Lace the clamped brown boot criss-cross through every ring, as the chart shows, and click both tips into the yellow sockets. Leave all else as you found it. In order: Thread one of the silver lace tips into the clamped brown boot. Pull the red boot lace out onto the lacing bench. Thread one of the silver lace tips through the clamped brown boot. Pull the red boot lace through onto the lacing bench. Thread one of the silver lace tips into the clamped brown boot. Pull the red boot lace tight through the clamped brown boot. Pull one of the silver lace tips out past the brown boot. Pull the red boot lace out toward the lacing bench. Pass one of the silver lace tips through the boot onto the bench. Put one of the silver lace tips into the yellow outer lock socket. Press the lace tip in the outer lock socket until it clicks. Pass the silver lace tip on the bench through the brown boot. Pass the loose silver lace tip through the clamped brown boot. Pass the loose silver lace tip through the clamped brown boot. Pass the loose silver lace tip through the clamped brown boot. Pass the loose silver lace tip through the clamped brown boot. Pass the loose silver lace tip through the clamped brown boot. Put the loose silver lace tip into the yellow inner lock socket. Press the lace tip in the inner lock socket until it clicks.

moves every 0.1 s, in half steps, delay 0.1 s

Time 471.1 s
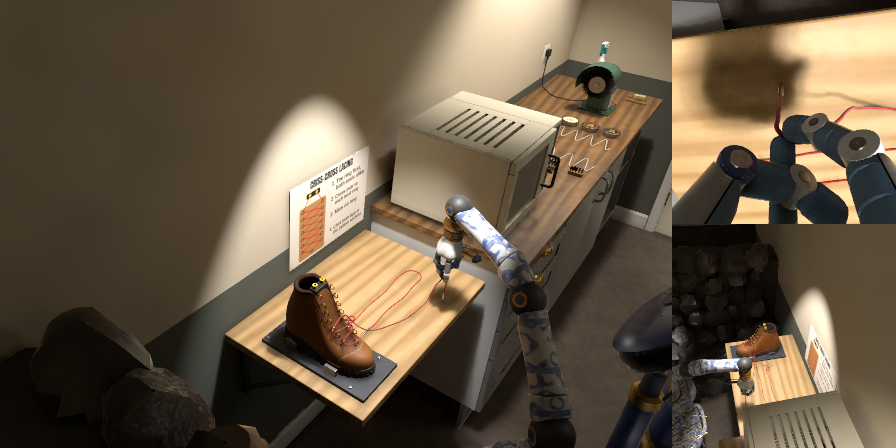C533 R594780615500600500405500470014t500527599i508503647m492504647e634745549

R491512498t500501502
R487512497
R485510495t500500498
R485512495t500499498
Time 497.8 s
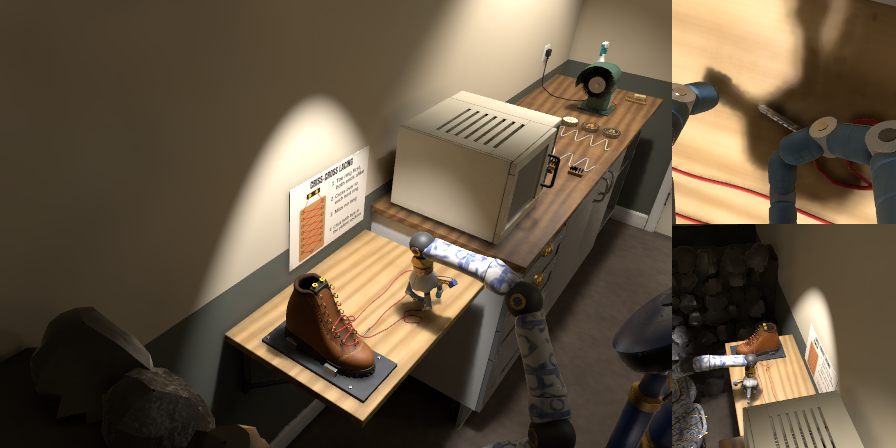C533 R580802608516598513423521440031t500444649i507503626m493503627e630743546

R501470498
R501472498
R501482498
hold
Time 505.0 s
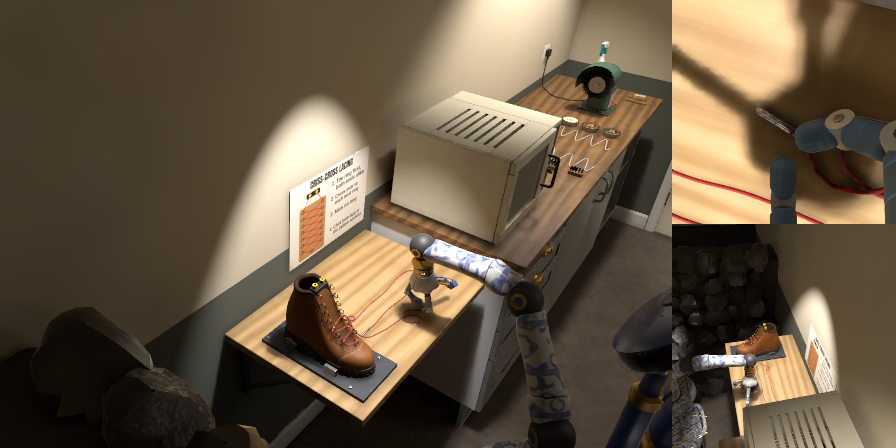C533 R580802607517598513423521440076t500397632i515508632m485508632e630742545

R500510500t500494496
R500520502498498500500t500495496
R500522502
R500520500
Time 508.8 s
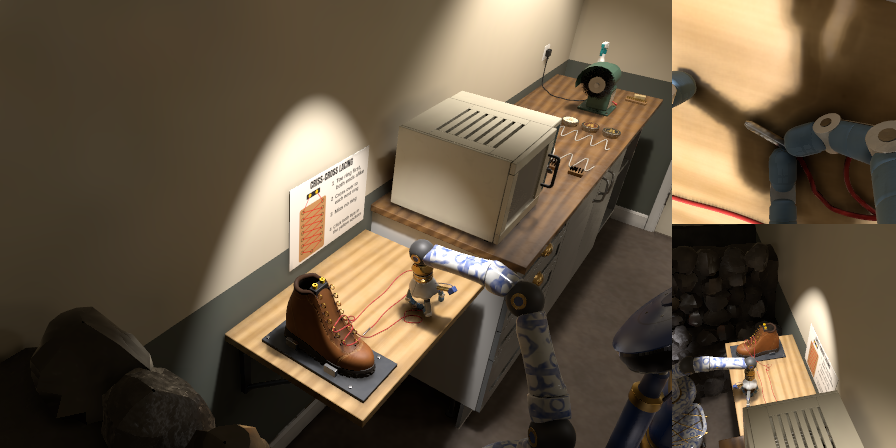C533 R581808607516598513423521439043t500431648i509504632m491503632e631743546

hold
hold
hold
R498504499499500502500
hold
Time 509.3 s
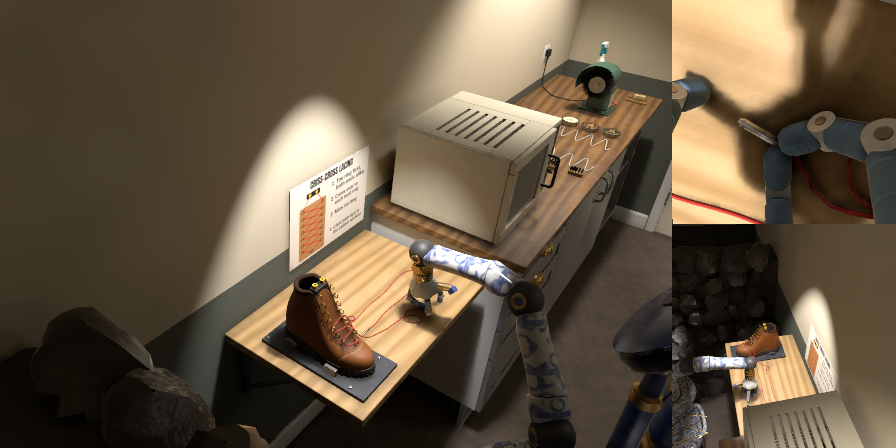C533 R581808608517598513423522439037t500437649i509500631m492500631e631743546

hold
R500500500500500500500
hold
hold
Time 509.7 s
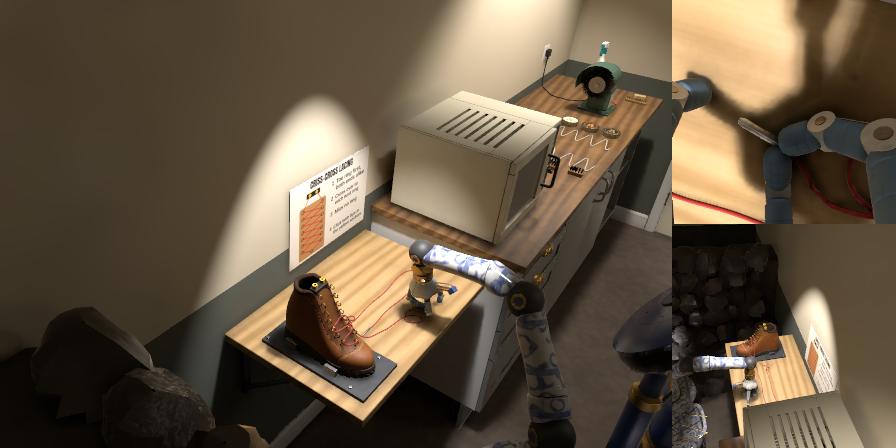C533 R581808608518597514423523440036t500440649i509500631m492500631e631742545

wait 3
Rt500495500
Rt500486496i493499496m507499496
hold
Rt500485495
Rt500485494
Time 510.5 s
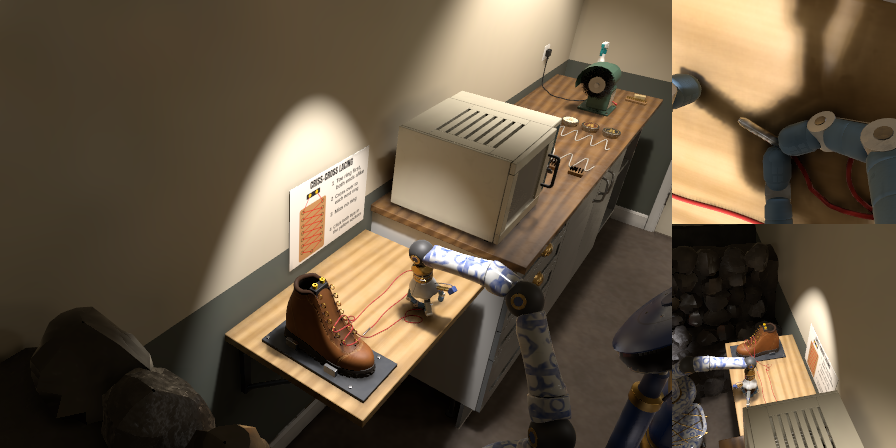C533 R581808608517598514423522440043t500429647i509500631m491500631e631742545

Rt500487494
Rt500488494i494499496m506499496
Rt500492496
Rt500494497
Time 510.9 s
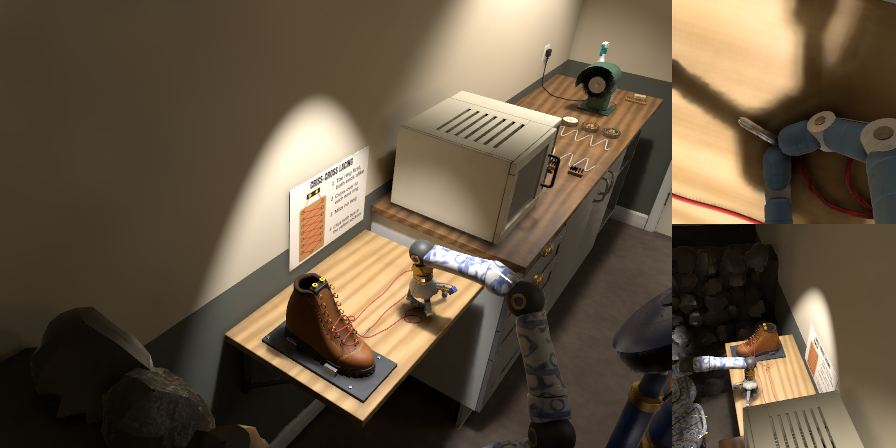C533 R581808608517598513423522440053t500414640i509500631m491500631e631742545

hold
hold
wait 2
R500490500
R500480500
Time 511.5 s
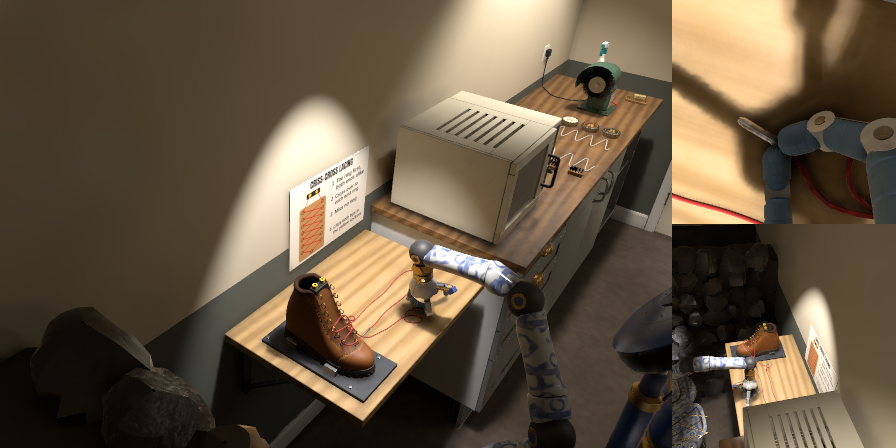C533 R581808608517598513423522440057t500408637i509500631m491500631e631742545

R498470499500502500500
R493468497500508500500
R486470491499520502500
R476474485499532504500
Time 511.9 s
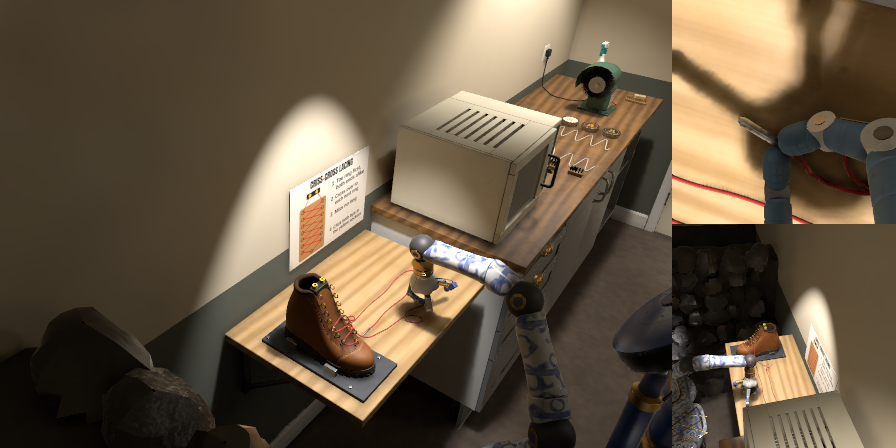C533 R580803607517598513422522441057t500408637i509500631m491500631e630742545

R466472479499546504500
R460470477499556504500
R455470474499560504500
R455470474499560502500
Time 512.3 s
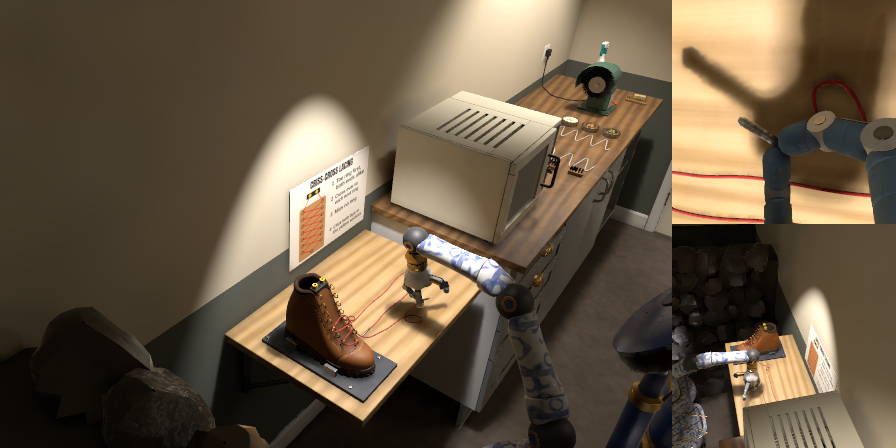C533 R574797603517598507407518468057t500408637i509500631m491500631e623745545

R454470472498560500500
R455470474500562500500
R456468471503562503500
R457470473508560508500
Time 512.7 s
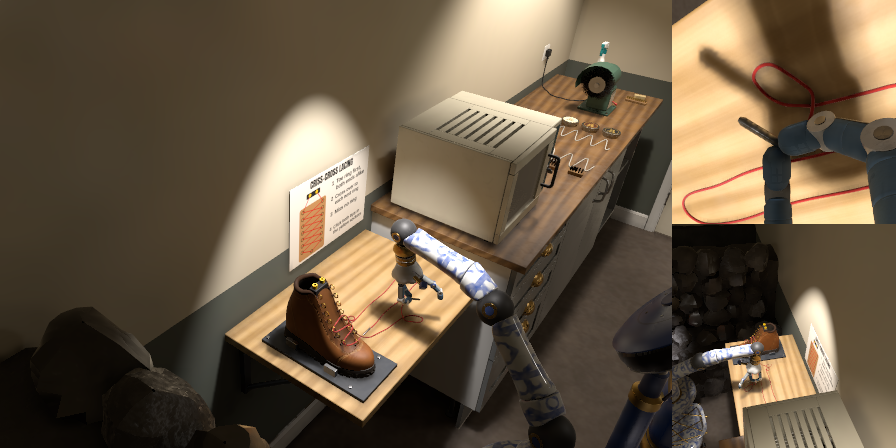C533 R564790597517599499402517510057t500408637i509500631m491500631e611751545

R461470474511554512500
R465474475509548512500
R473480482506536509500
R483488490503524505500
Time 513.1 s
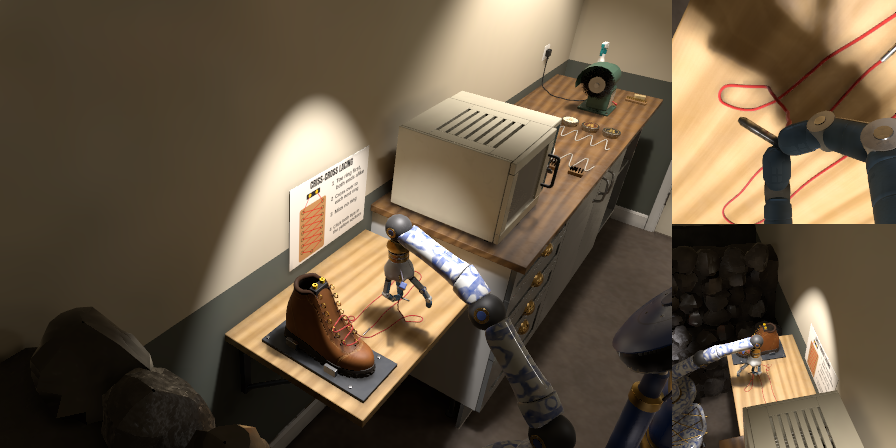C533 R556784592509600499413509548057t500408637i509500631m491500631e607751542

R493494496501512504500
hold
hold
hold
